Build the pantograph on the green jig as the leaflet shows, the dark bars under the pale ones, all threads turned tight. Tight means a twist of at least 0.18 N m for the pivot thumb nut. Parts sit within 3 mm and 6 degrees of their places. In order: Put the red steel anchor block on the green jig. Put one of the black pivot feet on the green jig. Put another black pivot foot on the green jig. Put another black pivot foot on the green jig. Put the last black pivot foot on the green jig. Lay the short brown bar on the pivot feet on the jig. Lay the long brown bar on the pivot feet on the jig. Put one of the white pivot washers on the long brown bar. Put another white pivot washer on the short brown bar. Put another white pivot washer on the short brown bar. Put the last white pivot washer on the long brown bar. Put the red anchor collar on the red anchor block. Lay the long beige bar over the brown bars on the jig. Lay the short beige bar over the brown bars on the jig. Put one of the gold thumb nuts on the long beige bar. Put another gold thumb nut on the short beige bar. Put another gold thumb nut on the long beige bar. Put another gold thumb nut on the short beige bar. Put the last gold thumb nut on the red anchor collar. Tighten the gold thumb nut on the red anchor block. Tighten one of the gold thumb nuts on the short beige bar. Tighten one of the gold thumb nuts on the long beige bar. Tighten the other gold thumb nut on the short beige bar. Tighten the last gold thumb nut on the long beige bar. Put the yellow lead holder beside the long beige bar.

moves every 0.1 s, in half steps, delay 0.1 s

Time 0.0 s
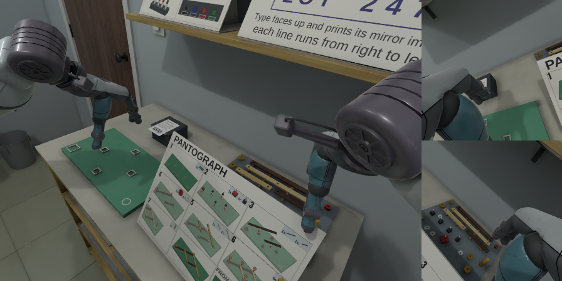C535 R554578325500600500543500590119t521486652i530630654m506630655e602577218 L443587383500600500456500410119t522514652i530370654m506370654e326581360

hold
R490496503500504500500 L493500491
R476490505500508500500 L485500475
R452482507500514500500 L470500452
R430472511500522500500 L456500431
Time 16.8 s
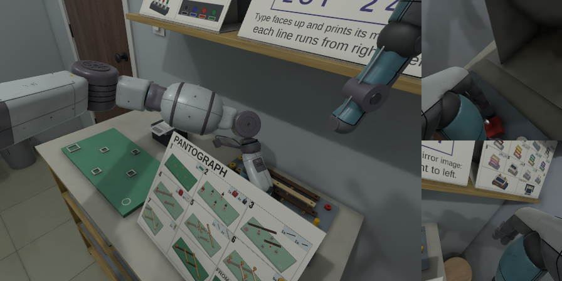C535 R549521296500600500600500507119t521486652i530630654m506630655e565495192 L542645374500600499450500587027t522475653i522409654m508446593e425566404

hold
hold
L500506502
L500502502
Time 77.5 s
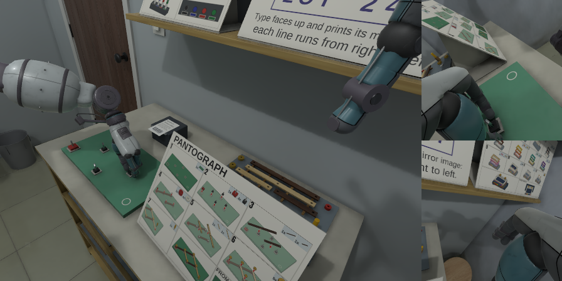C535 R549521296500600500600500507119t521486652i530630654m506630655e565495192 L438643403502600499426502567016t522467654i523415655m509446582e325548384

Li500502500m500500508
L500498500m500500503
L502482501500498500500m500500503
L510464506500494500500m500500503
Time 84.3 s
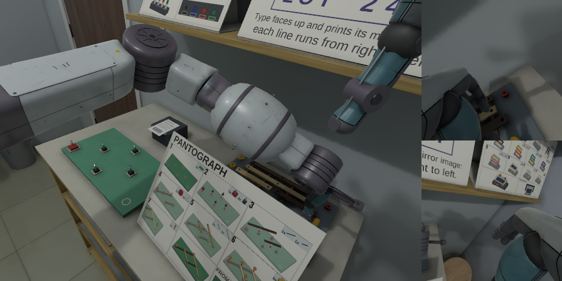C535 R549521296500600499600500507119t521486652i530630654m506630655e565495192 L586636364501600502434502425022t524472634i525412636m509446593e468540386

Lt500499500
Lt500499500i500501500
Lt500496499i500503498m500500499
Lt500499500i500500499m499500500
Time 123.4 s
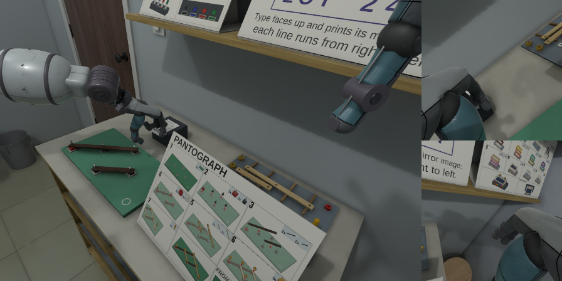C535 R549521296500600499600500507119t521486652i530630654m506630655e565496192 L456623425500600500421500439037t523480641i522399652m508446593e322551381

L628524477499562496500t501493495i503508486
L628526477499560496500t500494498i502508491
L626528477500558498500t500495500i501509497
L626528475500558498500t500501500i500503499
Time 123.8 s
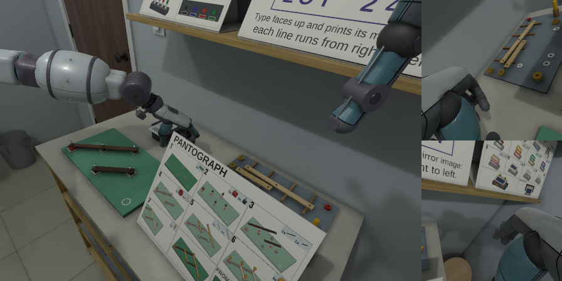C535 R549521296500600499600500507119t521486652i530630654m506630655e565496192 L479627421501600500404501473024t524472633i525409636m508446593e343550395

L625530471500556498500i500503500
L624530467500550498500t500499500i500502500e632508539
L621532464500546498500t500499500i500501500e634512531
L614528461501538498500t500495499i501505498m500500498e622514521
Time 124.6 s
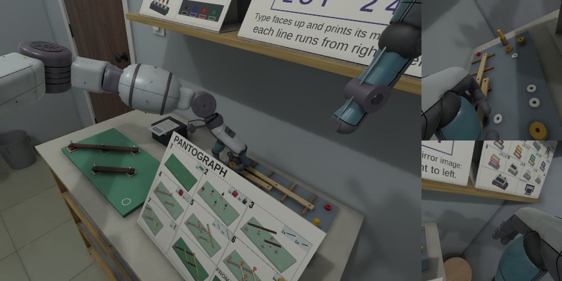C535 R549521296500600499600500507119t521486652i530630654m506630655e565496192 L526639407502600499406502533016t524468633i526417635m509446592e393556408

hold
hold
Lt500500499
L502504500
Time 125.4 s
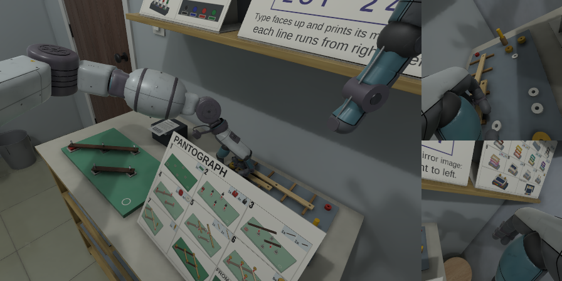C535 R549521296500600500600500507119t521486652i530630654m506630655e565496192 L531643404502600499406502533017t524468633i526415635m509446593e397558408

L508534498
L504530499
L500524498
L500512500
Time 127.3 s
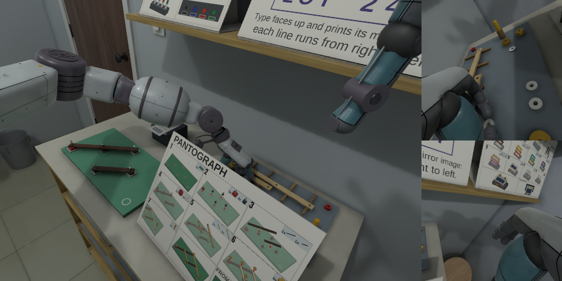C535 R549521296500600500600500507119t521486652i530630654m506630655e565496192 L533650403503600499406503533004t524461633i527427635m509446593e401561408

Lt500498498i500502498m500500497
Lm500501496
Lt501496499i501504499m500500496
Lm500500496
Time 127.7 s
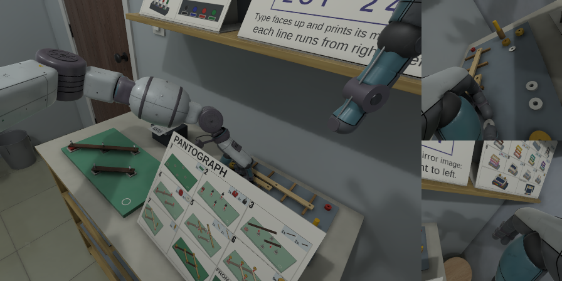C535 R549521296500600500600500507119t521486652i530630654m506630655e565496192 L533650403503600499406503533004t524461633i527427634m509446590e401561408

Lm500500496
Lt500496499m500500496
L498496500
L496482501m500500497
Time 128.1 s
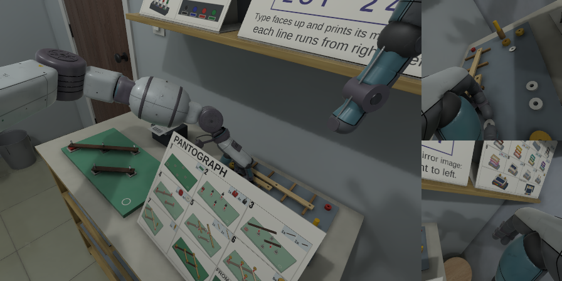C535 R549521296500600500600500507119t521486652i530630654m506630655e565496192 L533650403503600499406503533004t524461633i527427635m509446585e401561408

L483470506
L458464512m500499497
L425470521e430482500
L396476528e400482494
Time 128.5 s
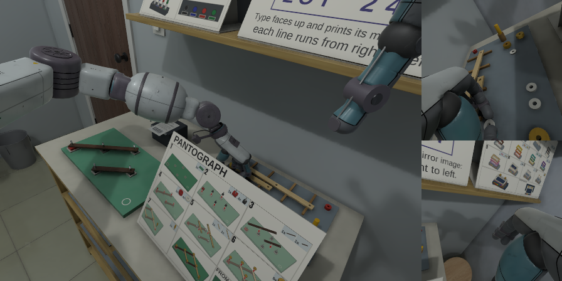C535 R549521296500600500600500507119t521486652i530630654m506630655e565496192 L529645405503600499406503533004t524461633i527428636m509445582e396559408

L378482532e384486488
L372484534e383488482
L372486534e384486476
L372484532
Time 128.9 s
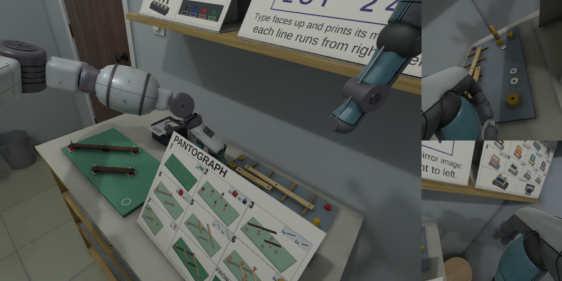C535 R549521296500600500600500507119t521486652i530630654m506630655e565496192 L506641411503600500406503533004t524461633i527428636m509445580e374555406

L369484530
L369484530
L369484530
L369486530
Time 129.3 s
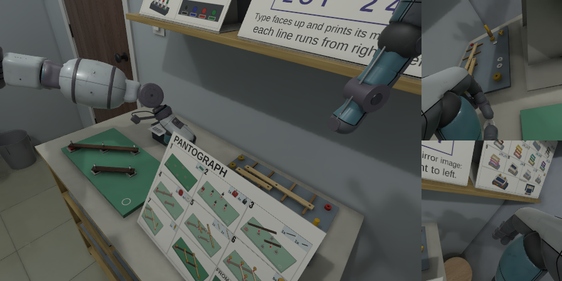C535 R549521296500600500600500507119t521486652i530630654m506630655e565496192 L479638417503600500406503533004t524461633i527428636m509445580e350553398

L370488532
L372488532
L370490532
L370494532e429492449
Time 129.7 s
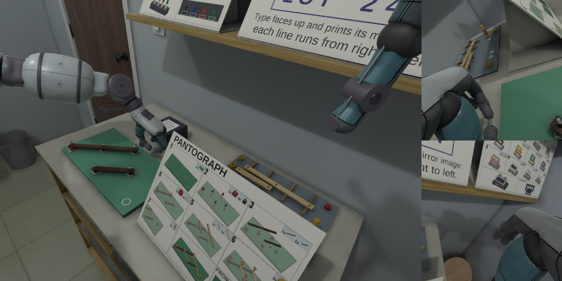C535 R549521296500600500600500507119t521486652i530630654m506630655e565496192 L453635423503600500406503533004t524461633i527428636m509445580e331550388

L370496534e437496449
L371500536496500501500e444496451
L373504536e450496454
L381506538
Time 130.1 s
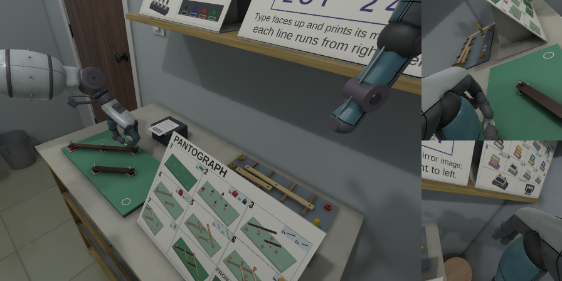C535 R549521296500600500600500507119t521486652i530630654m506630655e565496192 L426634430503600499406503533004t524461633i527428636m509445580e317548377

L400510531
L428508525
L458506514
L481504506
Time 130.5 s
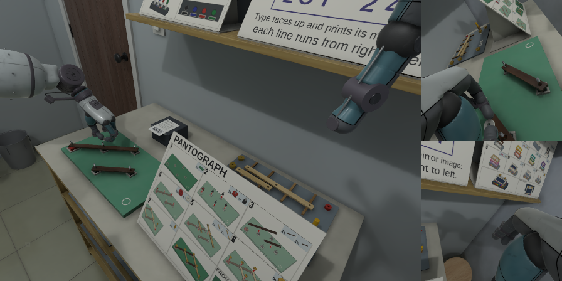C535 R549521296500600500600500507119t521486652i530630654m506630655e565496192 L405635436504600498406504533004t524461633i527428636m509445580e311548370

hold
hold
hold
L501502496504500507500
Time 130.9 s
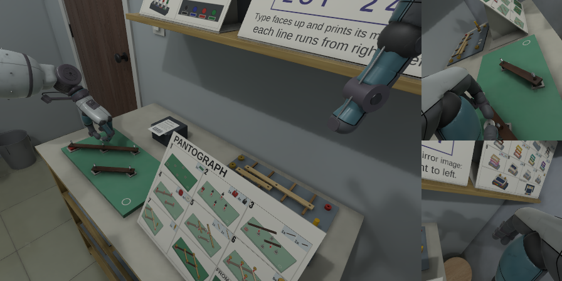C535 R549521296500600500600500507119t521486652i530630654m506630655e565496192 L403636437503600498406503533004t524461633i527428636m509445580e310548370

L502504491505500513500
L503506487506500515500
L503508487506500515500
L504512493506500517500
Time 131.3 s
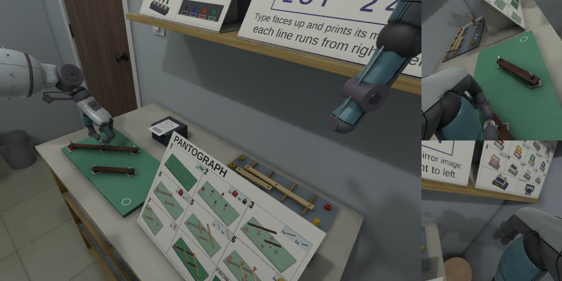C535 R549521296500600499600500507119t521486652i530630654m506630655e565496192 L403637436496600501406496533004t524461633i527428636m509445580e310546370

L503514497506500517500
L504514499505500511500
L504512499
L501512498
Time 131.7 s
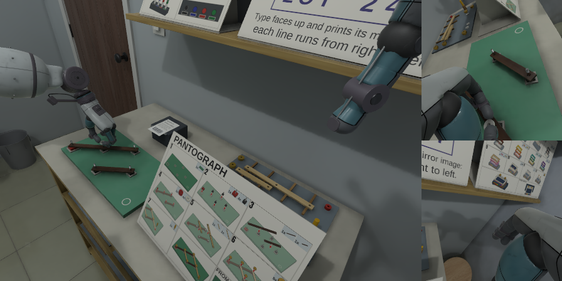C535 R549521296500600499600500507119t521486652i530630654m506630655e565496192 L403639435485599505407485532004t524461633i527428636m509445580e312545372

L500512498500500498500
L498512500496500491500
L495514503494500481500
L495512503492500475500
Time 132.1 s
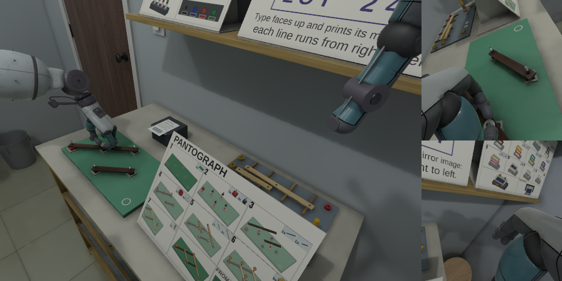C535 R549521296500600500600500507119t521486652i530630654m506630655e565496192 L403642435487599504406487533004t524461633i527428636m509445580e312545372

L495506503492500475500
L498502500494500483500
hold
hold
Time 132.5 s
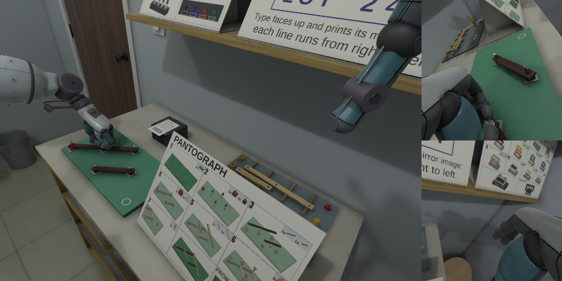C535 R549521296500600500600500507119t521486652i530630654m506630655e565496192 L403643435503600499406503533004t524461633i527428636m509445580e311547370

hold
Lt500498500i500502499
L498500500t500499500i500501500
Lt500501500i500499500
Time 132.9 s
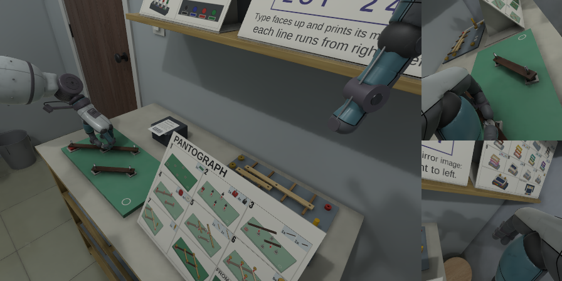C535 R549521296500600500600500507119t521486652i530630654m506630655e565496192 L403643435503600499406503533004t524461633i527428636m509445580e311547370

hold
Lt500502500i500498500
Lt500504500i499494500m500501505
Lt500507500i499491500m500501508
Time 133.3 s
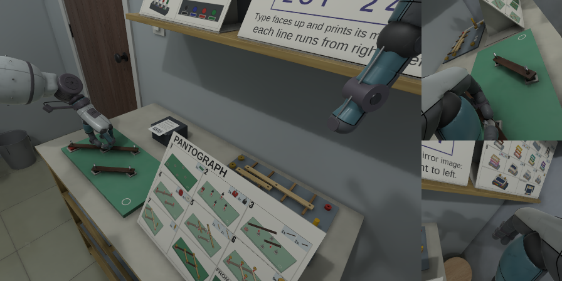C535 R549521296500600500600500507119t521486652i530630654m506630655e565496192 L403643435503600499406503533006t524462634i527426636m509445580e311547370

Lt500508501i499491500m500501509
Lt500504500m500500507
Lt500500499
L500490500t500499499
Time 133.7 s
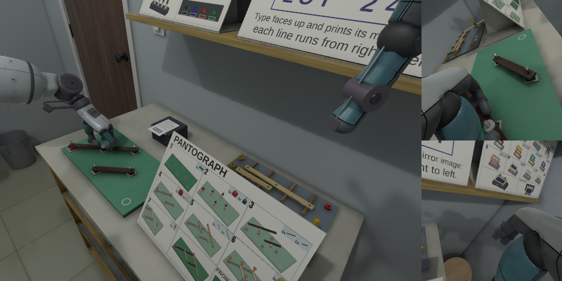C535 R549521296500600500600500507119t521486652i530630654m506630655e565496192 L403643435503600499406503533018t524470634i526416636m509446590e311547370

L500474500m500500501e492504492
L512458497500502500500
L529448493500508500500
L560452486500516500500
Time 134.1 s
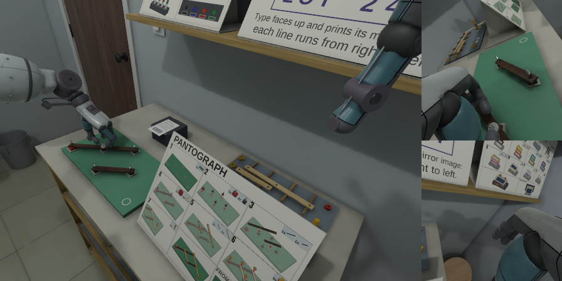C535 R549521296500600499600500507119t521486652i530630654m506630655e565496192 L404639435503600499406503533017t524468633i526416636m509446592e310548369

L592464479500522500500
L617478473498526500500
L627488471499528502500
L629498470500528502500
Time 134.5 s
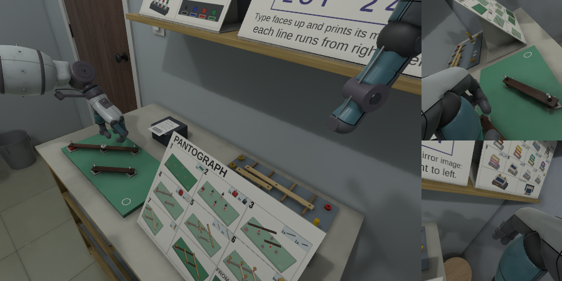C535 R549521296500600500600500507119t521486652i530630654m506630655e565496192 L417631431503600499410504544017t524468633i526416636m509446593e317548377

L628504466500528500500
L627506464500526498500
L627508464500526498500
L625510463500524500500
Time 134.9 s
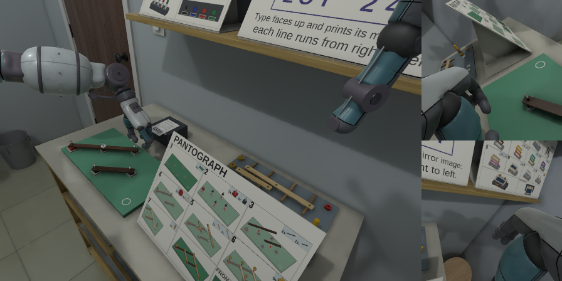C535 R549521296500600499600500507119t521486652i530630654m506630655e565496192 L447631424502600498422503563017t524468633i526416636m509446593e335550390

L624512459502522500500e604510550
L623512455502522500500e609510545
L623510455501522498500e612508540
L622514451500524500500e617510535
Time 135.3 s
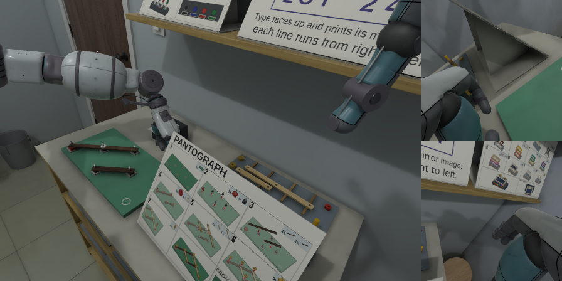C535 R549521296500600499600500507119t521486652i530630654m506630655e565495192 L473633416501600498434502575017t524468633i526416636m509446593e357553401

L621512447500526500500e624512529
L618514444500528500500e626514522
L616516440501530498500e624514514
L608516436501534498500e627516508
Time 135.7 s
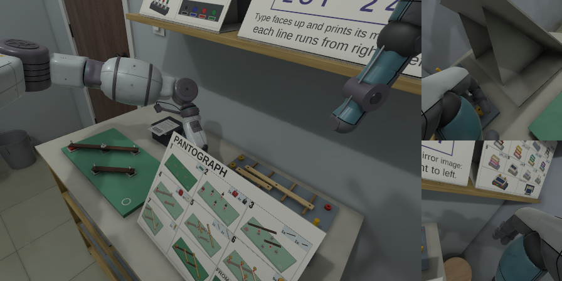C535 R549521296500600499600500507119t521486652i530630654m506630655e565496192 L498636405501600498449502586017t524468633i526416636m509446593e382555407

L602514433501538498500e630516501
L583512440500536500500e612514495
L557510454500530500500e583510493
L531506472502520500500
